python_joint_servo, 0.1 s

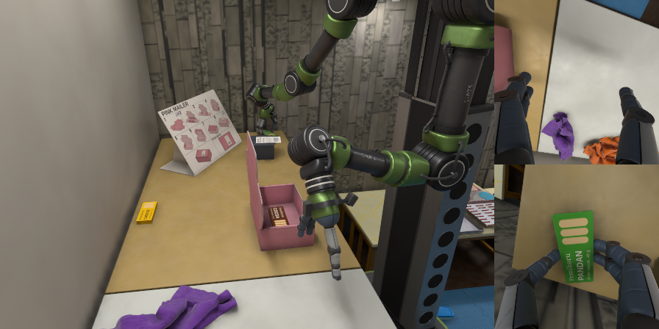R joints 74 33 46 -40 -79 -84, 190 -787 25, 0 0 -100, 95 32 0, 45, tips 0 -31 145, 12 31 146, -12 31 146. L joints -4 -4 117 -43 -109 -102, 442 265 141, 0 0 -100, 0 100 0, 126, tips 0 75 146, 12 -74 146, -12 -74 147. Torso joints 707. Base. Camera 748 792 643, -24 -87 -43, -96 29 -4
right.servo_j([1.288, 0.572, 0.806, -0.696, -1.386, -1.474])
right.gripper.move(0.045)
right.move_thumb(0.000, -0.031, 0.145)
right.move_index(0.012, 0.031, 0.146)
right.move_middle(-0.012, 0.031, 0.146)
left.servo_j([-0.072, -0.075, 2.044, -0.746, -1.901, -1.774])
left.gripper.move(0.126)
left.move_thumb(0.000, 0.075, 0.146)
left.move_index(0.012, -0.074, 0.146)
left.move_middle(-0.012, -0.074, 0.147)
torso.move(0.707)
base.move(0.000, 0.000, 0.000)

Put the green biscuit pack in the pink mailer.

right.servo_j([1.288, 0.522, 1.059, -0.681, -1.543, -1.604])
right.gripper.move(0.031)
right.move_thumb(0.000, -0.028, 0.145)
right.move_index(0.012, 0.028, 0.146)
right.move_middle(-0.012, 0.027, 0.146)
left.servo_j([-0.071, -0.075, 2.044, -0.745, -1.901, -1.774])
left.move_thumb(0.000, 0.075, 0.145)
